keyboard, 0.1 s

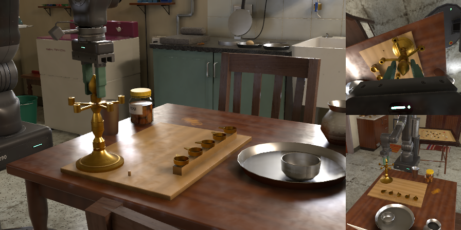R -191 232 1055, 0 100 0, -68 0 73, 39. Base. Camera 1181, -1 27 96, 100 2 0

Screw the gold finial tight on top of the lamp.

> r1 s1 q11
